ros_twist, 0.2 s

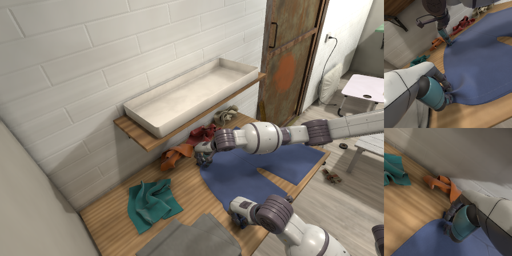R 1007 -195 20, 4 -2 -100, 82 -57 4, 13, tips 22 45 150, 30 75 153, 6 81 153. L 807 88 21, 1 -1 -100, -82 57 -1, 0, tips 23 -50 151, 32 -70 154, 6 -68 153. Base. Camera 825 540 844, 23 -76 -61, -97 -20 -11

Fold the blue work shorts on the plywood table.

right_twist: {linear: {x: -0.010, y: 0.005, z: 0.000}, angular: {x: 0.00, y: 0.00, z: 0.00}}
right_gripper: {position: 0.016}
right_thumb: {thumb_x: 0.000, thumb_y: 0.000, thumb_z: 0.000}
right_index: {index_x: 0.000, index_y: 0.000, index_z: 0.000}
right_middle: {middle_x: 0.000, middle_y: -0.006, middle_z: 0.003}
left_twist: {linear: {x: 0.000, y: 0.000, z: 0.000}, angular: {x: 0.00, y: 0.00, z: 0.00}}
left_gripper: {position: 0.000}
left_thumb: {thumb_x: 0.000, thumb_y: 0.000, thumb_z: 0.000}
left_index: {index_x: 0.000, index_y: 0.000, index_z: 0.000}
left_middle: {middle_x: 0.000, middle_y: 0.000, middle_z: 0.000}
cmd_vel: {linear: {x: 0.000, y: 0.000}, angular: {z: 0.00}}
